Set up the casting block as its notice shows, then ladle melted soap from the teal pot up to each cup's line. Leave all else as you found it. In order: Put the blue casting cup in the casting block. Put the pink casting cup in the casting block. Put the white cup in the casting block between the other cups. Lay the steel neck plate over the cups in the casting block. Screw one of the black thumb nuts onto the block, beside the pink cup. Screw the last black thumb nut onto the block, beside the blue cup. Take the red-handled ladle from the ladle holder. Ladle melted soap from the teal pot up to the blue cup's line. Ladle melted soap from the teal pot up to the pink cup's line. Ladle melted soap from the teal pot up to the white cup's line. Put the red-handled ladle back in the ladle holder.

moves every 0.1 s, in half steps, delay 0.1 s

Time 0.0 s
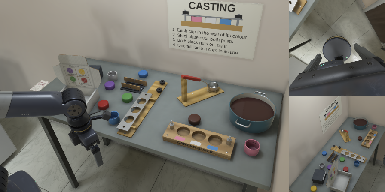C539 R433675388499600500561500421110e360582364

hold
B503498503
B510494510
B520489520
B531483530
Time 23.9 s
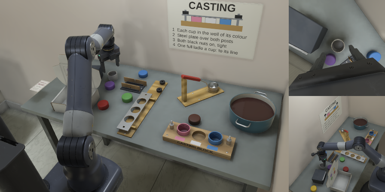C539 R432690547491599511580500560078e427610458

R498506500
hold
R500498498
hold
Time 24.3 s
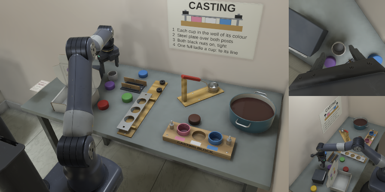C539 R431692548491599512579500561078e427611460

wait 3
R503496496
hold
R501498496
hold
hold
R504512499
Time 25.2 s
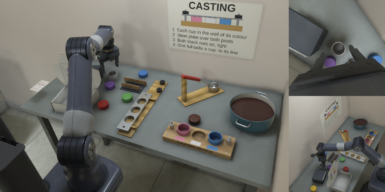C539 R431692548491599512579500561078e427611459

R506530499
R507542497
R504540499
R502532498
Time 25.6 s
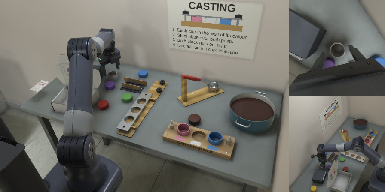C539 R432697548491599512579500561078e428612461

R500520498
R500510498
R500506498
hold
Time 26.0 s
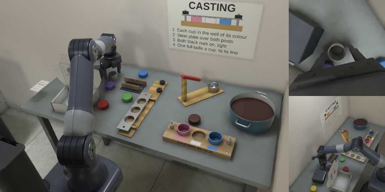C539 R432703548491599512579500561078e428614462

hold
hold
R501498496500500500465
hold
hold
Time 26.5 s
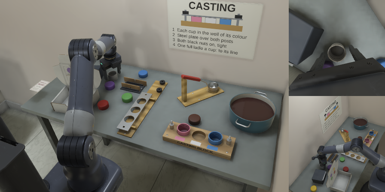C539 R432703548491599512579500561077e428614462

hold
hold
hold
hold
